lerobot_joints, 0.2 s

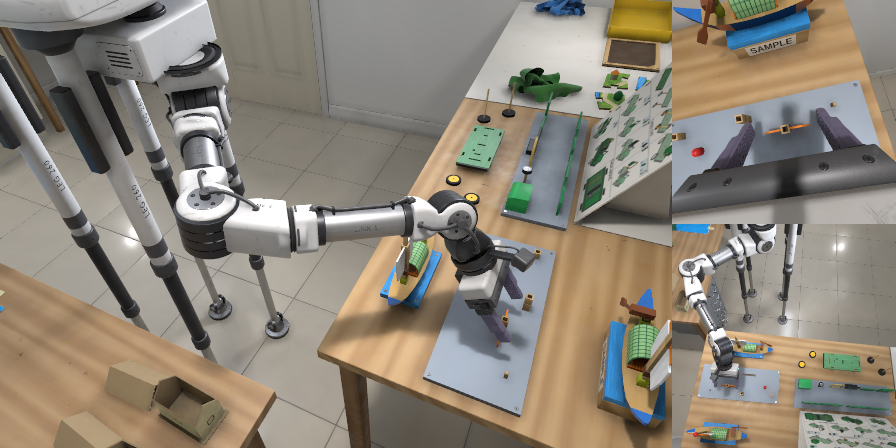R joints 57 90 -96 91 68 -58 -136, 902 -113 71, 54 -2 -84, -3 -100 0, 86. Torso joints 620. Base. Camera 874 -643 744, -35 64 -68, 91 41 -8
{"j1.pos": 56.8, "j2.pos": 90.4, "j3.pos": -96.3, "j4.pos": 91.2, "j5.pos": 68.4, "j6.pos": -58.4, "j7.pos": -136.2, "grip.pos": 78, "t1.pos": 620.3, "forward.pos": 0.0, "left.pos": 0.0, "turn_left.pos": 0.0}

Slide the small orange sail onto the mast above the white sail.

{"j1.pos": 56.8, "j2.pos": 89.5, "j3.pos": -96.9, "j4.pos": 91.1, "j5.pos": 67.2, "j6.pos": -57.9, "j7.pos": -135.8, "grip.pos": 78, "t1.pos": 620.6, "forward.pos": 0.0, "left.pos": 0.0, "turn_left.pos": 0.0}
